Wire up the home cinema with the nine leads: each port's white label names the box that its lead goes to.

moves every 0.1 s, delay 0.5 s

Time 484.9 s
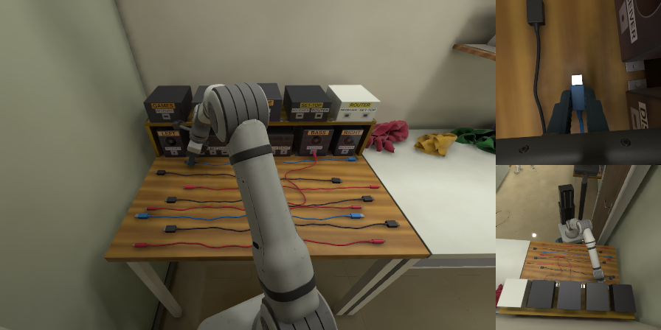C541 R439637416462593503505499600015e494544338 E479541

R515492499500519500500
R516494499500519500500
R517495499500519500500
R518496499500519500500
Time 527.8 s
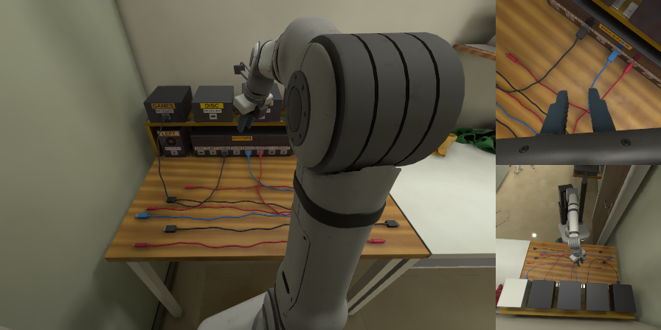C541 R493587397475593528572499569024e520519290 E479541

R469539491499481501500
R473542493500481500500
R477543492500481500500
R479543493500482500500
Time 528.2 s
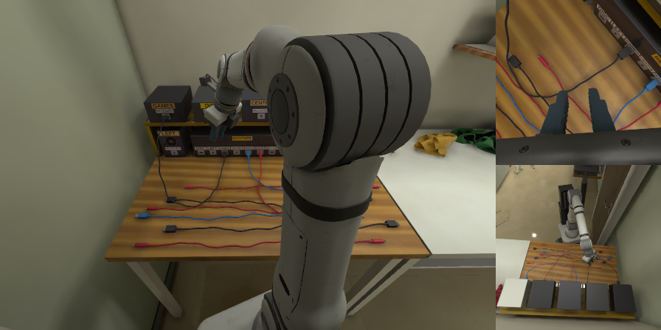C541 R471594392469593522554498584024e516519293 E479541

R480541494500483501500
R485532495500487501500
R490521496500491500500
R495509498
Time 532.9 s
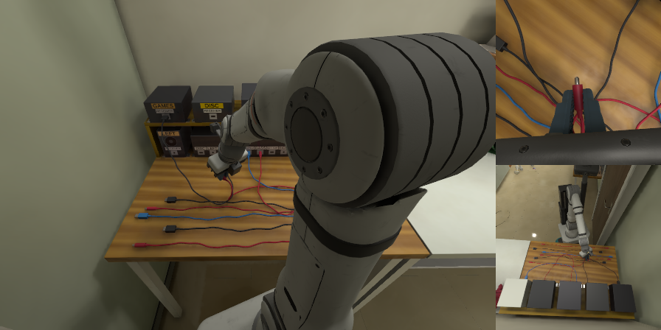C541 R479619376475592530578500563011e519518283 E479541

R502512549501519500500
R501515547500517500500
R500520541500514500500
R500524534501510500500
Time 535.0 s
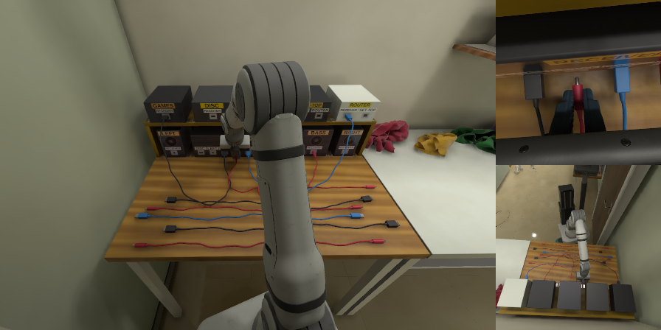C541 R486637425499592538600500501011e508533327 E479541

R500500513
R500500513
hold
R500500506
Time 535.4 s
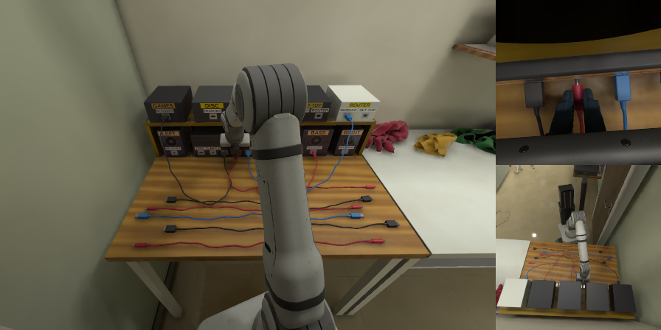C541 R486637427499593538600500501011e507534329 E479541

R500500502
R500500499
R500500498
R500500497
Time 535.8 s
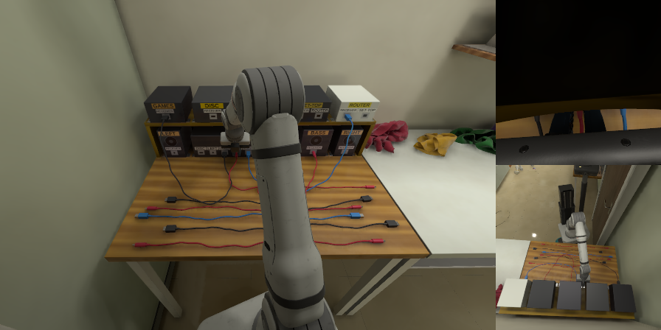C541 R486637429499593536600500501011e507535331 E479541

hold
hold
R500500499
R500500501499500500514
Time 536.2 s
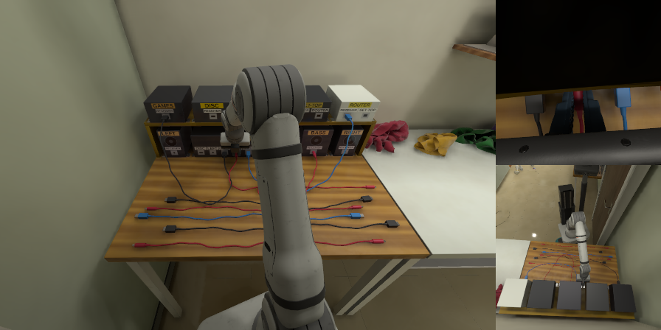C541 R486637429499592538600500501011e507535330 E479541

R500500502
R500500502500500500500
hold
hold
hold
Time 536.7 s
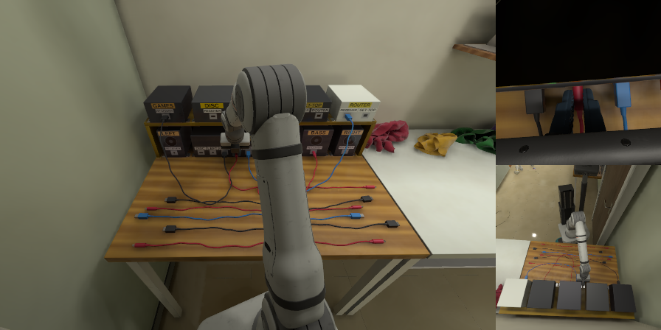C541 R486637429499592539600500501011e507535330 E479541

hold
hold
R500491496
R500480493
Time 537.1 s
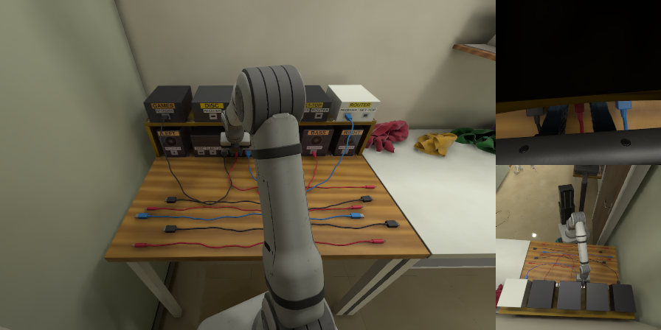C541 R486637429499592538600500501025e507535330 E479541

R500468488500501500500
R501462483500502500500
R501459475500505500500
R501459468500509500500
R502462463500512500500
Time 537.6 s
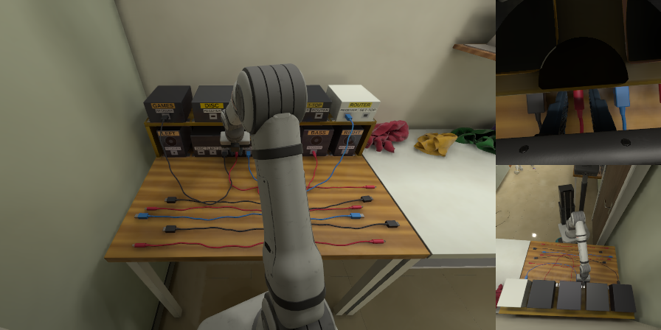C541 R486635428499592539600500501025e507534329 E479541

R505464460500514500500
R514467460499517500500
R524472463499519500500
R537481472499519500500
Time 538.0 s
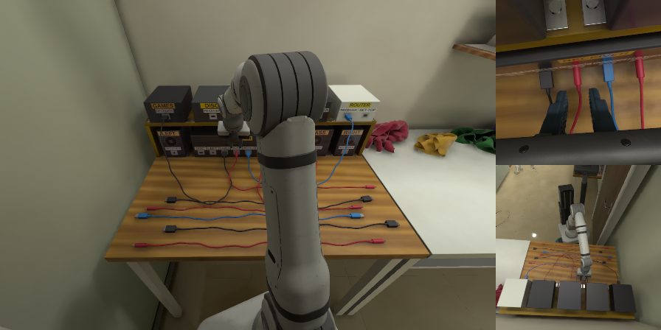C541 R487619420501592539600501496025e510528318 E479541

R547488481499519500500
R554496489500518500500
R557500493500517500500
R558502494499517499500
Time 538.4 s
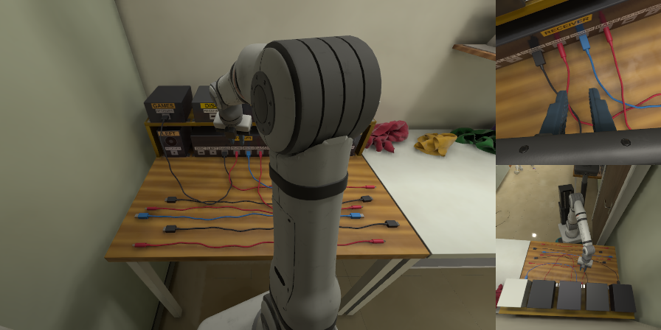C541 R491604403509592538596501473025e513521300 E479541

R558502495499517499500
R558501494500517499500
R558501494500518500500
R557502494500518500500
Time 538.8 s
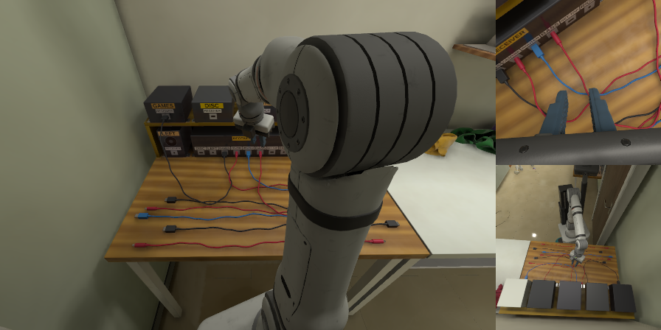C541 R511600395518592534586502449025e518519289 E479541

R557502495500517499500
R558501495500517499500
R558502495500517499500
R558502495500517499500
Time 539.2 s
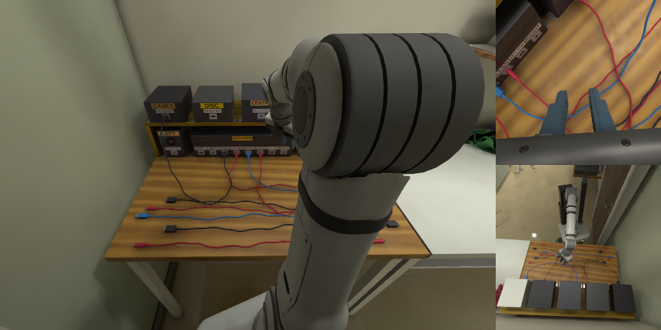C541 R536601393526592528570501429025e521518288 E479541

R557502494500517500500
R558501494500517500500
R558502495500517499500
R556506495500517499500
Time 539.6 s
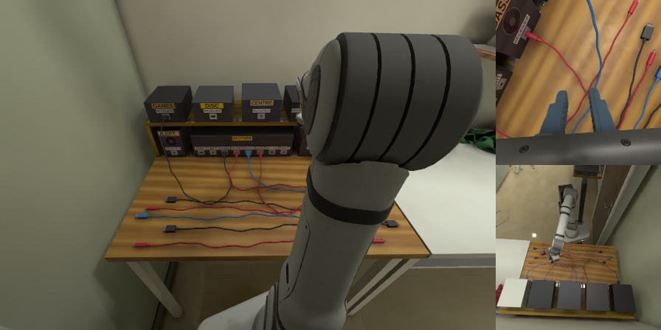C541 R560601390532593520550501413025e524519291 E479541

R554512495500516499500
R546525495500513499500
R535538497500510500500
R520547499500506500500
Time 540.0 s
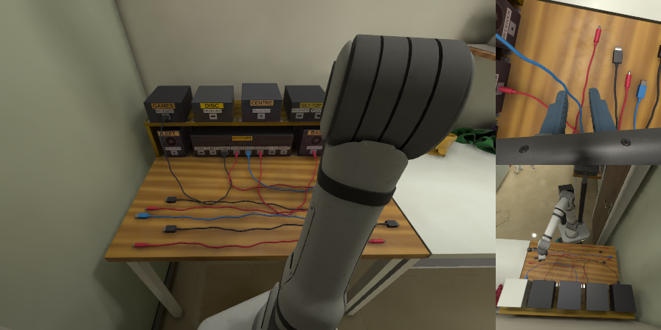C541 R585602387536593511527501404025e530520297 E479541

R509549499500503499500
R501539500
R499527500
R499514500
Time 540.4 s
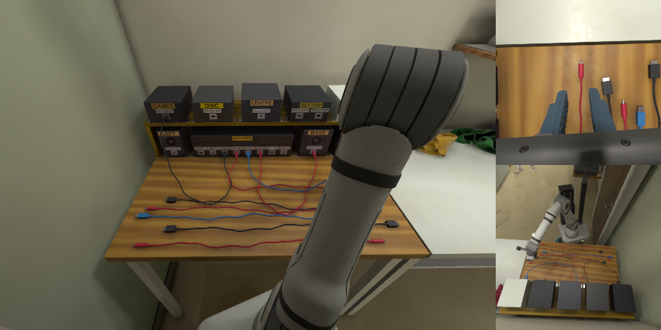C541 R606610385538593503505501400025e539524306 E479541

hold
hold
hold
R504504500
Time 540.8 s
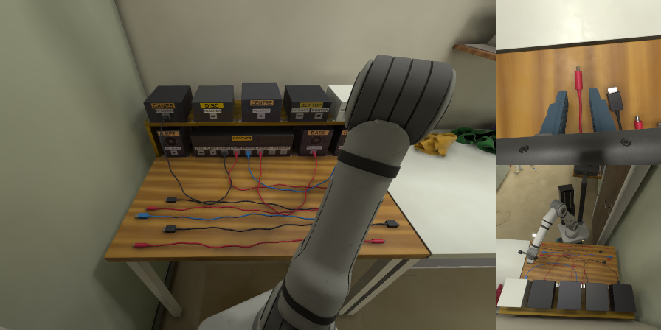C541 R610628385538592501501501400025e545528314 E479541

R508510500500501500500
R511516500
R511518500500502500500
R509518500
R505516501
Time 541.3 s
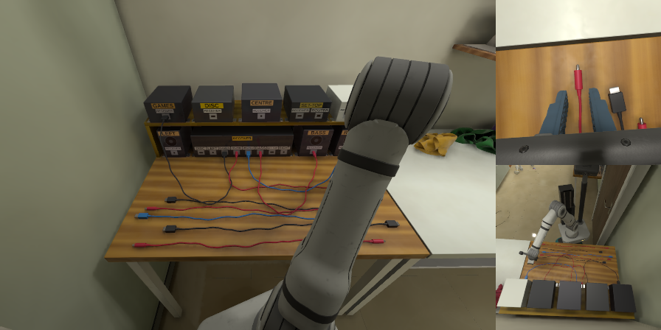C541 R610630385538592502501501400025e546529316 E479541

R501514500
R500511500
R500506500
hold
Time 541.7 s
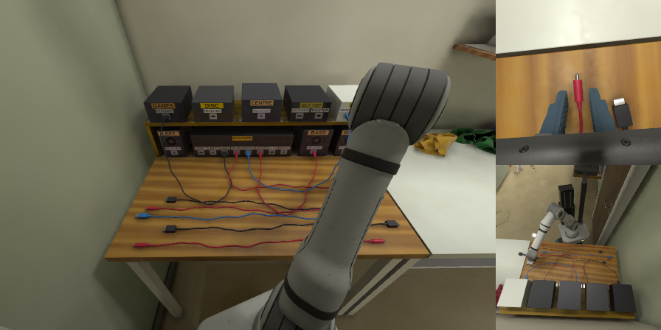C541 R614637385538592501499501400025e549532319 E479541

hold
R500500500500500500475
hold
hold
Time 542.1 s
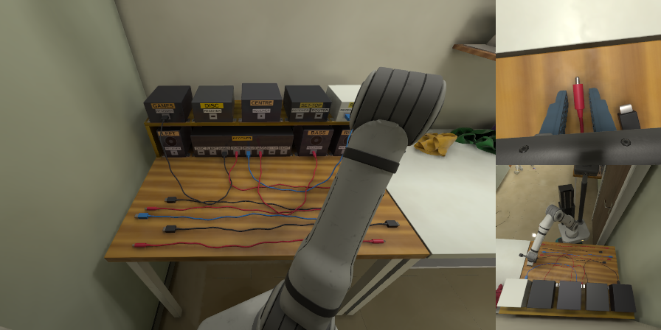C541 R615643385538592501499501400025e551534322 E479541

hold
hold
hold
hold
hold
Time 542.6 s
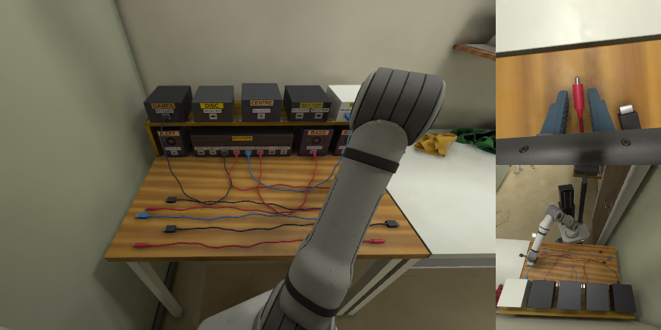C541 R615643385538592501499501400019e552534322 E479541

R502492497500498500500
R504482493500495501500
R504471483500493502500
R503465474499491503500
R499463466499491505500
R495465461499492506500
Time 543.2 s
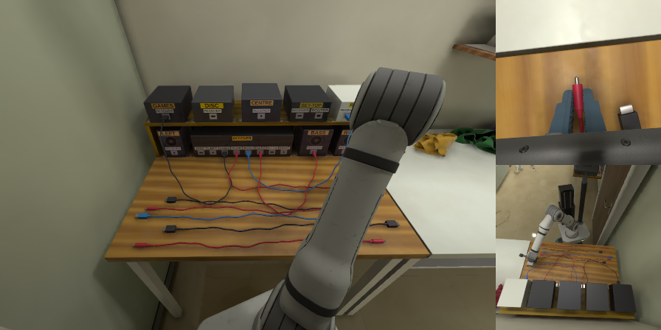C541 R615643385538592501499501400011e552534322 E479541

R492466459499493507500
R491467458498493507500
R490467458498493507500
R488467459498492508500
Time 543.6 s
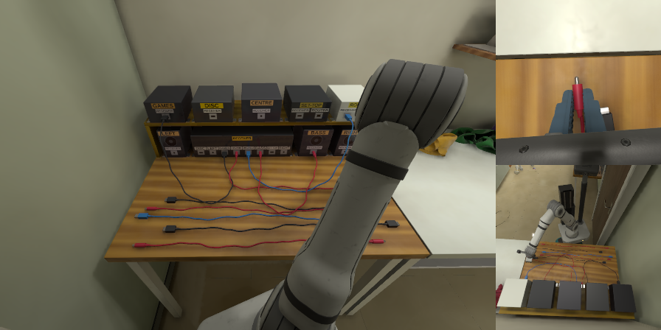C541 R616632379536593504509501400011e549529313 E479541

R486465461497492508500
R483464463497491507500
R478463467497491506500
R474462470497491506500
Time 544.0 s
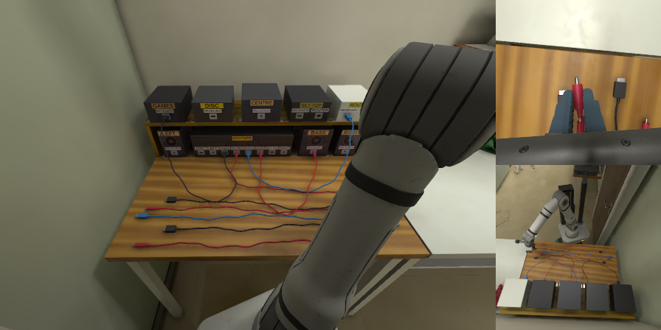C541 R613617361526596506520501402011e541522296 E479541

R471461474496490506500
R468461478496489506500
R465461483497489506500
R463462487497490505500
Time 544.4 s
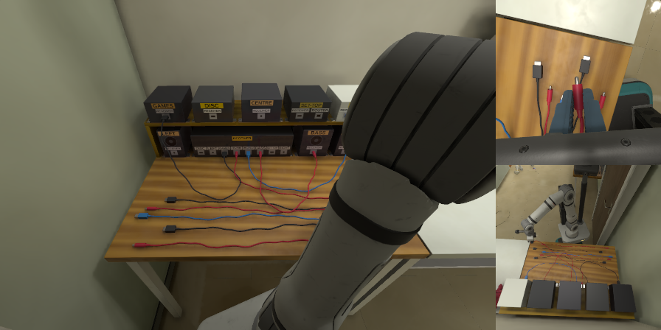C541 R607603344515599506532501405011e530518283 E479541

R460463491497489505500
R458465495497488504500
R456469501497488503500
R454474508498487501500
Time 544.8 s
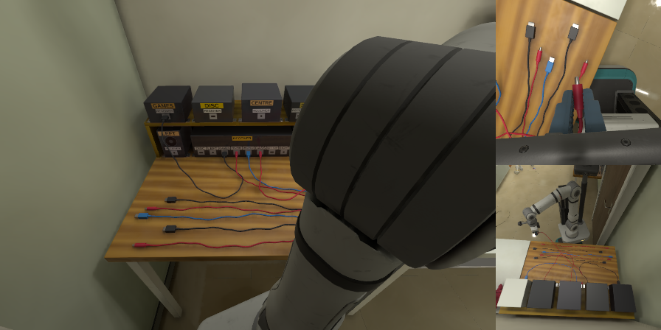C541 R595586333507600504546500411011e519518274 E479541

R453482516500486500500
R453488523502485499500
R454496529503485499500
R456502533504486498500
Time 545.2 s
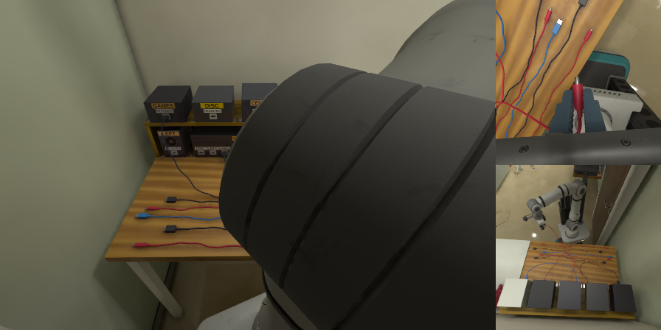C541 R578571329500600501560500420011e510519265 E479541

R458506536504487498500
R459508538505487497500
R461510540506487497500
R462511541506487498500
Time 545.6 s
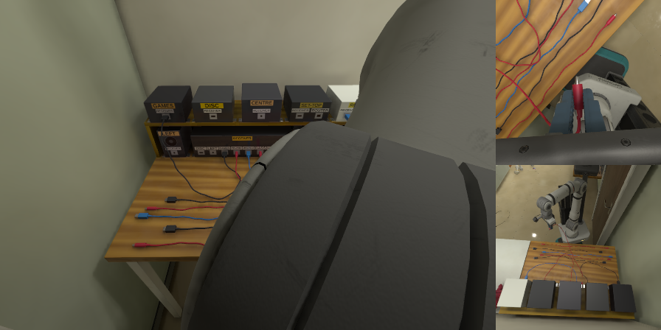C541 R558563334501600500575499434011e510520257 E479541

R464513543506487498500
R466514545507487498500
R470516546508487498500
R474518548508487499500
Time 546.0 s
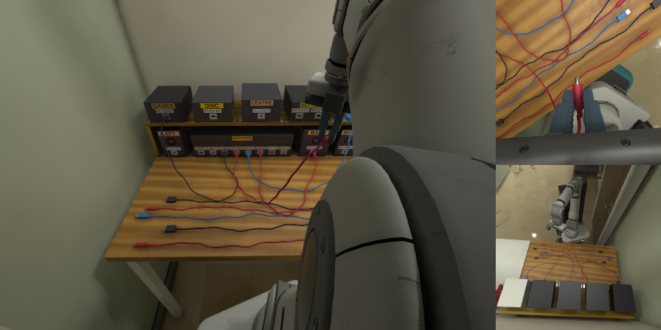C541 R540565349504600506587500450011e517520256 E479541

R479521550508488499500
R483522552508489499500
R488524552508489499500
R491525551508490499500
